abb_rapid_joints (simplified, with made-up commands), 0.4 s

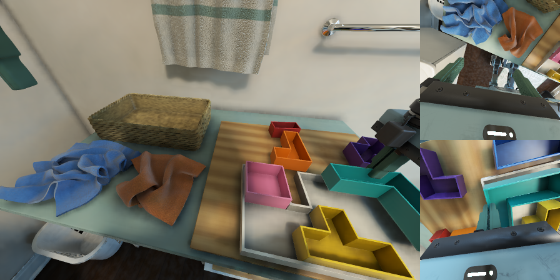R joints 155 71 -97 115 -74 103 146, 451 -361 82, 0 1 -100, -98 18 0, 2. L joints 20 138 54 98 140 -104 45, 414 264 287, 0 0 -100, 0 -100 0, 110. Torso joints 219. Base. Camera 257 0 327, 78 0 -63, 0 -100 0
T_ROB_R: MoveAbsJ [155.0,70.6,-97.0,115.1,-73.7,102.5,146.4], v10, fine, tool0;
T_ROB_R: g_MoveTo 2.4;
T_ROB_L: MoveAbsJ [20.5,137.6,54.2,98.4,140.1,-103.7,45.4], v10, fine, tool0;
T_ROB_L: g_MoveTo 110.0;
Set_torso [219.1];
Set_base [0.0,0.0,0.0];

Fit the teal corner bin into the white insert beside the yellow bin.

T_ROB_R: MoveAbsJ [153.5,71.4,-97.5,116.3,-75.4,101.3,146.8], v40, fine, tool0;
T_ROB_R: g_MoveTo 0.2;
Set_base [-0.1,0.0,0.0];
